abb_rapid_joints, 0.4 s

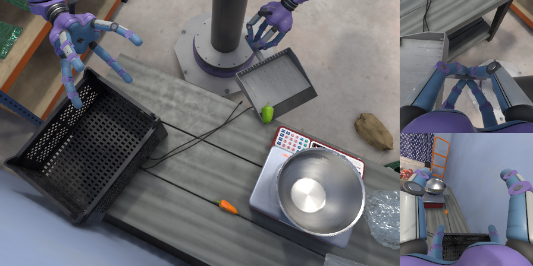R joints 1 24 87 127 -63 42, 640 -218 488, 61 79 -7, 71 -58 -40, 195, tips 0 -110 179, 109 0 179, 0 109 179, -109 0 179. L joints -40 -1 87 72 -33 45, 226 137 83, 49 -43 -75, -13 -89 43, 18, tips 0 15 174, 14 6 174, -10 -23 178, -23 -9 176. Camera 958 97 1239, -28 -7 -96, -23 97 -1
T_ROB_R: MoveAbsJ [1.5,23.6,87.0,126.6,-62.9,41.9], vmax, fine, tool0;
T_ROB_R: g_MoveTo 195.4;
T_ROB_R: Set_thumb [0.0,-109.6,178.9];
T_ROB_R: Set_index [109.4,0.0,179.0];
T_ROB_R: Set_middle [0.0,109.4,179.0];
T_ROB_R: Set_ring [-109.4,0.0,179.0];
T_ROB_L: MoveAbsJ [-39.9,-0.7,86.8,71.6,-33.5,45.3], vmax, fine, tool0;
T_ROB_L: g_MoveTo 18.0;
T_ROB_L: Set_thumb [0.0,15.1,173.6];
T_ROB_L: Set_index [14.4,5.6,174.0];
T_ROB_L: Set_middle [-10.3,-22.6,177.7];
T_ROB_L: Set_ring [-23.4,-9.3,176.0];

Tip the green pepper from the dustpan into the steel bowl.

T_ROB_L: MoveAbsJ [-40.2,-0.9,87.0,71.8,-32.7,44.0], vmax, fine, tool0;
T_ROB_L: g_MoveTo 3.0;
T_ROB_L: Set_thumb [0.0,-0.2,164.4];
T_ROB_L: Set_index [-7.5,0.0,157.1];
T_ROB_L: Set_middle [0.5,11.2,155.4];
T_ROB_L: Set_ring [6.4,-0.1,157.1];
